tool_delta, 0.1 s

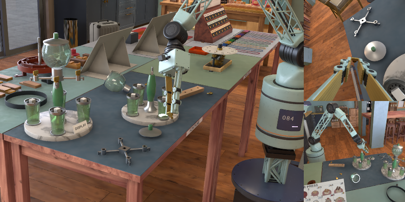R 113 627 1558, -2 79 -61, -54 51 67, 23. Camera 738, 2 36 93, 100 -5 0

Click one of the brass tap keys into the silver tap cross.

R535503517494507483496
